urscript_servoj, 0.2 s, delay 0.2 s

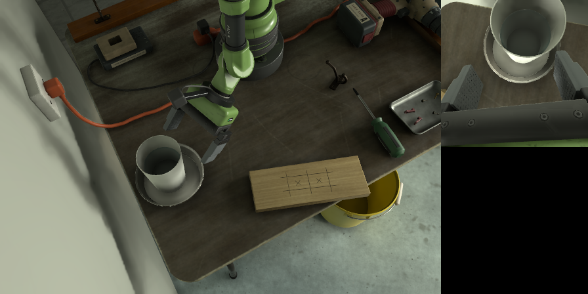R joints 35 44 129 -145 48 -28, 230 -266 865, 16 -70 -69, -94 -32 11, 94. Camera 604 -343 1498, -46 17 -87, 47 88 -8
servoj([0.6116, 0.7663, 2.2524, -2.5391, 0.8391, -0.4915])
rq_move(0)

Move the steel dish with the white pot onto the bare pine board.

servoj([0.5310, 0.8528, 2.1694, -2.5236, 0.8345, -0.7060])
rq_move(169)
